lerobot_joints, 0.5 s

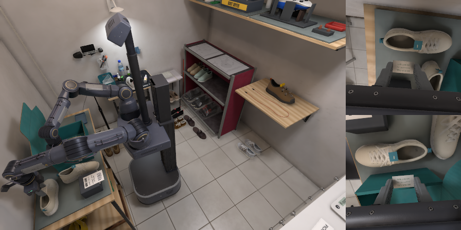R joints -12 69 44 69 -62 76 -30, 523 91 176, 6 0 -100, 99 8 6, 42. L joints 15 56 25 56 -42 75 19, 627 274 176, 0 -1 -100, 13 -99 0, 42. Torso joints 576. Base. Camera 91 907 1094, -24 -67 -70, -93 38 -4
{"right_j1.pos": -11.6, "right_j2.pos": 68.6, "right_j3.pos": 44.1, "right_j4.pos": 68.9, "right_j5.pos": -61.7, "right_j6.pos": 76.3, "right_j7.pos": -30.3, "right_grip.pos": 39, "left_j1.pos": 15.4, "left_j2.pos": 55.5, "left_j3.pos": 24.9, "left_j4.pos": 56.3, "left_j5.pos": -41.8, "left_j6.pos": 75.1, "left_j7.pos": 19.5, "left_grip.pos": 39, "t1.pos": 575.7, "forward.pos": 0.0, "left.pos": 0.0, "turn_left.pos": 0.0}

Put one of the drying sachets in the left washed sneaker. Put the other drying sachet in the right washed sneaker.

{"right_j1.pos": -18.0, "right_j2.pos": 76.2, "right_j3.pos": 42.8, "right_j4.pos": 56.2, "right_j5.pos": -62.5, "right_j6.pos": 77.3, "right_j7.pos": -37.3, "right_grip.pos": 35, "left_j1.pos": 13.5, "left_j2.pos": 63.3, "left_j3.pos": 23.8, "left_j4.pos": 42.9, "left_j5.pos": -42.0, "left_j6.pos": 78.4, "left_j7.pos": 15.2, "left_grip.pos": 35, "t1.pos": 575.8, "forward.pos": -0.1, "left.pos": 0.0, "turn_left.pos": 0.0}
